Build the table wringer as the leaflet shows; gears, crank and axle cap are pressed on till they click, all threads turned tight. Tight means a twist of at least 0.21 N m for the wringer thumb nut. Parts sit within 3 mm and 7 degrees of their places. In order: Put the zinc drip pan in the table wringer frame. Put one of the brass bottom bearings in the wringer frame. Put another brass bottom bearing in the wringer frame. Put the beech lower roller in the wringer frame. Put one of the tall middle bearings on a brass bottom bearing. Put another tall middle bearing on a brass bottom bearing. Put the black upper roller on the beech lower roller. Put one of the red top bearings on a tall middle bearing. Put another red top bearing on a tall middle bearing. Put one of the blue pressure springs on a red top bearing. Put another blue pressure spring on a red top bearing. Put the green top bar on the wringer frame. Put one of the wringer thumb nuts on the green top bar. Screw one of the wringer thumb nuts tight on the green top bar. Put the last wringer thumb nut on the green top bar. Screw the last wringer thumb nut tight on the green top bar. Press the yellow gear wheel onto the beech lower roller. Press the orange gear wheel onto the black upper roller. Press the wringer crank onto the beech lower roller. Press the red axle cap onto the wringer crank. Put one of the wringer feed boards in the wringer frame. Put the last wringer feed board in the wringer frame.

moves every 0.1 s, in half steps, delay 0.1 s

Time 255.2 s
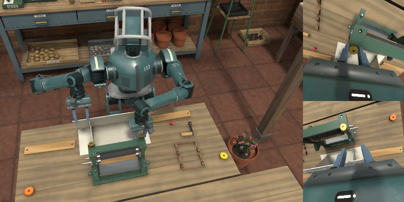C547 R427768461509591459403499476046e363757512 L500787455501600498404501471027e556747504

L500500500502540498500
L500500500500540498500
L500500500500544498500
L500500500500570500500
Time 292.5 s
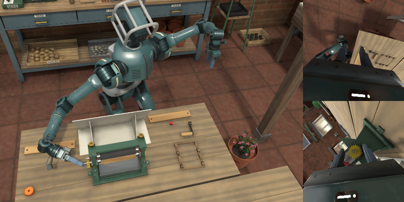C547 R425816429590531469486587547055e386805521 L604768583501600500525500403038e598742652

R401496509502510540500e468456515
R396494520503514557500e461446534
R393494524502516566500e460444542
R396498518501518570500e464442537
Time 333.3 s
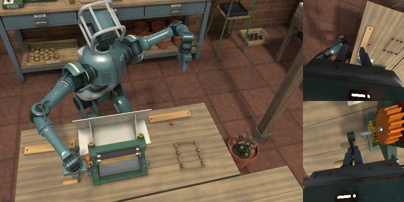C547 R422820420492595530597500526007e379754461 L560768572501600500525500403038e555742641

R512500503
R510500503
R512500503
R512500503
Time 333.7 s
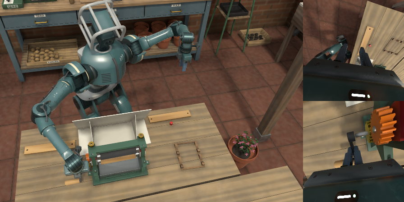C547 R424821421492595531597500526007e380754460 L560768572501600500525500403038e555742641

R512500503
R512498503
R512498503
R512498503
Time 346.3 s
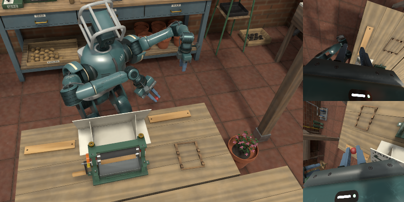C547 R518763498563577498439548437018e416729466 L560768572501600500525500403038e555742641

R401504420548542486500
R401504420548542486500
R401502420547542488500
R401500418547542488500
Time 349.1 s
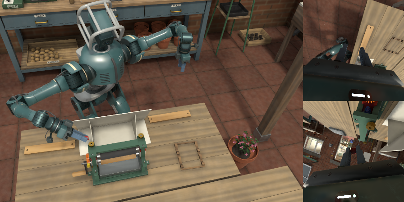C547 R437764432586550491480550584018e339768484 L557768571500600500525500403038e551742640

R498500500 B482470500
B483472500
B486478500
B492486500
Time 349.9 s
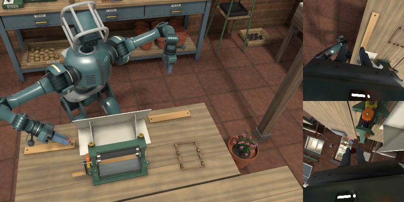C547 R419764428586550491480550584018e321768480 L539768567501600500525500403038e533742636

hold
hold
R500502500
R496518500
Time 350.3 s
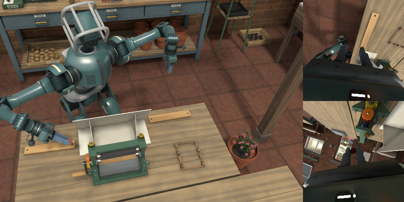C547 R419764428586550491480550584018e321768480 L539768567501600500525500403038e533742636

R492538497
R488564495
R484584494
R480600494500498500500
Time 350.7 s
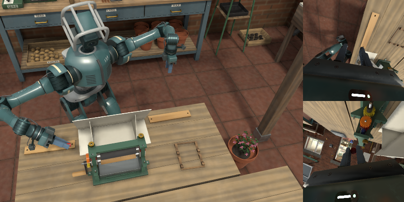C547 R417774427586550491480550584018e319769482 L539768567501600500525500403038e533742636

R478608494e483518527
R478612494e490520519
R480610494
R484608496
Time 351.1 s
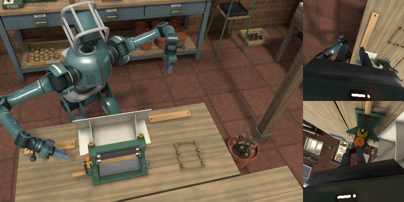C547 R413797426587550492479550584018e316773487 L539768567501600500525500403038e533742636

R492602497498498500500
R516576504
R539548508
R547524513500500502500
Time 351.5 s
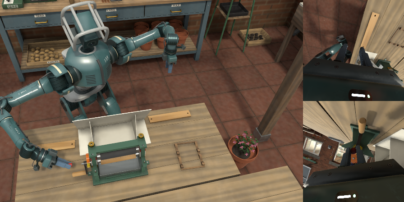C547 R414815426587549493478551583018e317773487 L539768567501600500525500403038e533742636

R537508510
R522500506e507486487
hold
hold
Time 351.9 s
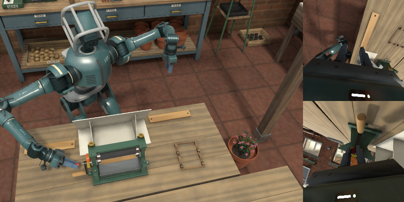C547 R421817428586550493478550583018e320770482 L539768567501600500525500403038e533742636

hold
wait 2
R502500500
R506500501
R510500501
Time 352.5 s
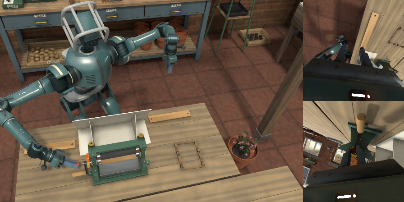C547 R421817428586550493478551583018e320770482 L539768567501600500525500403038e533742636

R512500503
R512500503
R512498503
R512498503
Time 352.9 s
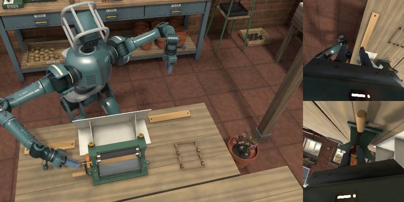C547 R423817429586550493478551583018e321769481 L539768567501600500525500403038e533742636

R512500503
R512500503
R512500503
R510500503
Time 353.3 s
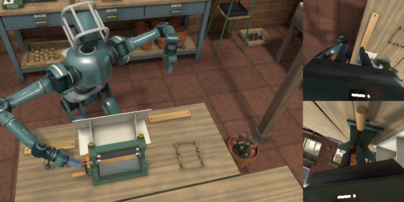C547 R426817429587550493478551583018e322768479 L539768567501600500525500403038e533742636

R508500501
hold
R502500500
hold
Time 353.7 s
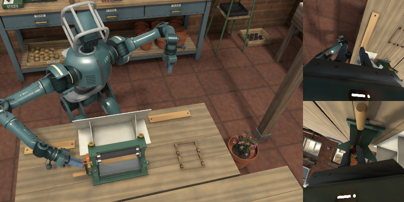C547 R427817429586550493478551583018e323768478 L539768567501600500525500403038e533742636

hold
R506500503
R510500503
R514500503
R518500506
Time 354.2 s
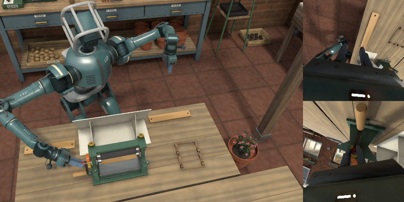C547 R427817430586550492478551583018e323768478 L539768567501600500525500403038e533742636

R522500506
R524500506
R527500509
R533500509
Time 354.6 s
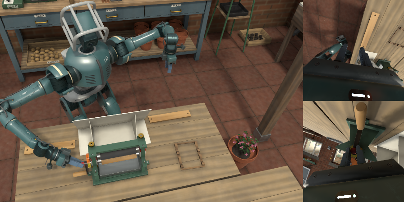C547 R427817430586550492478551583018e323768478 L538768567501600500525500403038e533742636

R537500512
R504500500500500500500 B500500500
R504500502500498500500
hold
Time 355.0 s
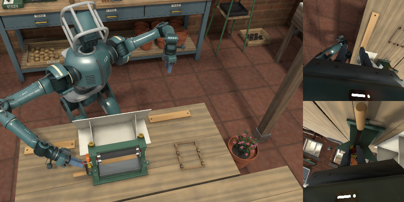C547 R428817430586551491479551584018e323768478 L538768567501600500525500403038e533742636

R506500503
hold
hold
R504500502502498498500
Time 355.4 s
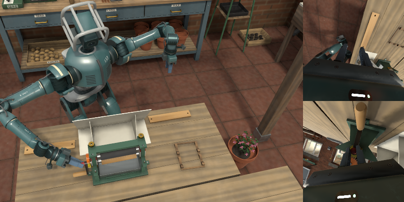C547 R428817429586551492478551583018e323768478 L539768567501600500525500403038e533742636

R500500502
R496500502
R490500499
R486500497
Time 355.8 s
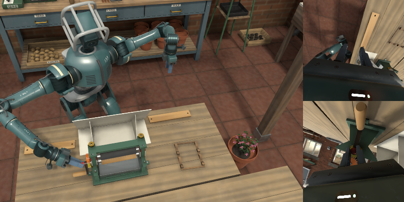C547 R427817430586550493478550584018e323768478 L539768567501600500525500403038e533742636

R486500497
R500500500
hold
hold
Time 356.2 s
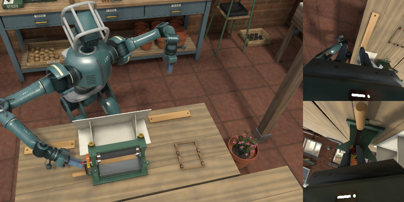C547 R427817429586550493478550584018e322768479 L539768567501600500525500403038e533742636

hold
hold
hold
R498500500500500500512
hold
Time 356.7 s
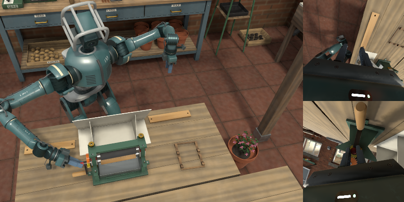C547 R427817430586550493478550584018e322768478 L539768567501600500525500403038e533742636

hold
hold
R498498500
R480488502
R459480506
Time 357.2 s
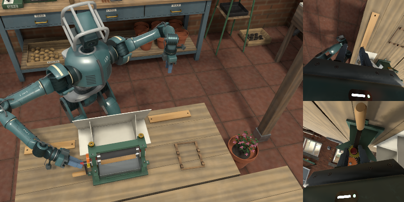C547 R426817429586550493478550584030e322768479 L539768567501600500525500403038e533742636

R438484518503502506500
R422498535509504515540
R408518558516508526540e454500578
R399534573519510532540e458494584
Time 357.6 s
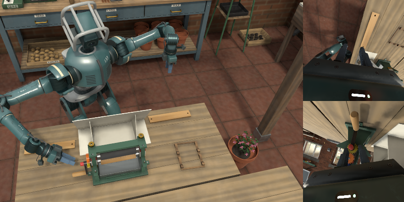C547 R414814433583555493477547585035e315769489 L539768567501600500525500403038e533742636

R394540580521510536534e462480587
R394542582523510536500e470470582
R394542582525510537500e478464578
R394542582523510536500e483460577
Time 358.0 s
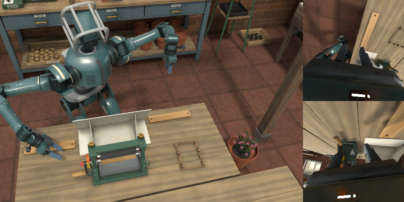C547 R392822449567574496475528593071e307766507 L539768567501600500525500403038e533742636

R398540579521508534500e490460567
R409534572521508532500e495464556
R431526554516506524500
R452518538510504517500
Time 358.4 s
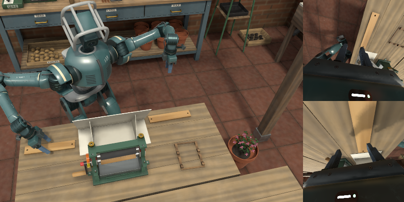C547 R371830465547588505477507597078e304758522 L539768567501600500525500403038e533742636

R476508520
hold
R500500500502500500500
hold
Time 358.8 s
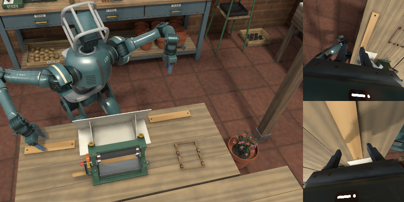C547 R364832470540591508479501598078e304754525 L539768567501600500525500403038e533743636

R502502500
R510512503
R518524504
R522532504
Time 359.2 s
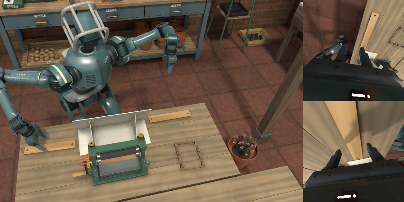C547 R365833471540591509479500598078e304754524 L539768567501600500525500403038e533743636

R520532504e502512476
R518528504
R514522503
R510520503
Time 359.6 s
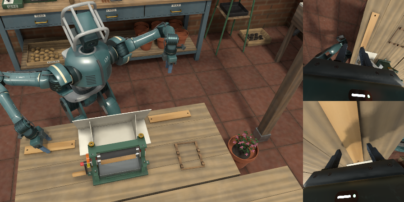C547 R369839471540591509479500598078e305756520 L539768567501600500525500403038e533743636

R508520501
R504512500
R502504500
hold
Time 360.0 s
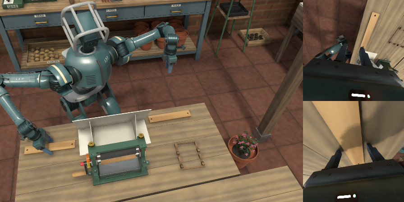C547 R371843472540591509479500598078e305757516 L539768567501600500525500403038e533743636

R500500500502500500460
R500500500502500500460
R500500500500500500460
R500500500500500500460
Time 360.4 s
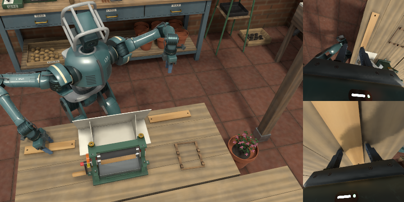C547 R371843472540591509479499598066e305757516 L539768567501600500525500403038e533743636

R500500500500500500460
R500500500500500500490
R500500500500500500490
R500500500500500500490
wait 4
R500480500
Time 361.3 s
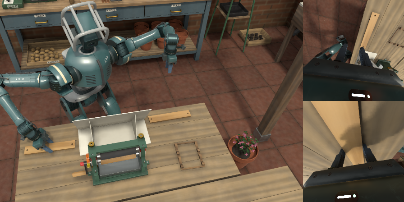C547 R371843472540591509479500598053e305756516 L539768567501600500525500403038e533743636

R496458496
R484440474e498500518
R473438449e500506502
R459458420500500500500e502514476
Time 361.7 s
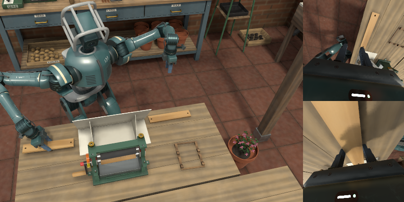C547 R370836470540591509479500598053e305756519 L539768567501600500525500403038e533743636

R449484401e507516450
R447500399e512514439
R454502409e513512443
R464502432e512512455
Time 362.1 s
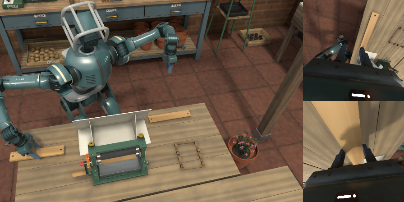C547 R360830451540591510479499598053e306758511 L539768567501600500525500403038e533742636

R476500454e509506471
R488500479e503506488
R497500494e500504498
hold
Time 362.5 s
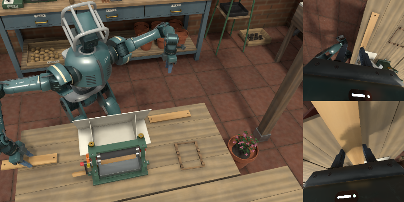C547 R355831440540591509479499598053e308760504 L539768567501600500525500403038e533743636

hold
hold
B497495500
B493488501
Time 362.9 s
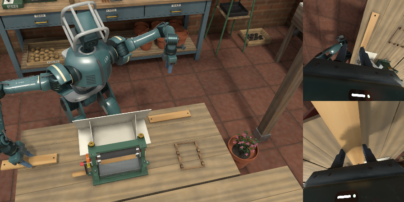C547 R355831440540591509479499598053e308760504 L539768567501600500525500403038e533742636

B488479501
B484473500
B483470500
B483470500
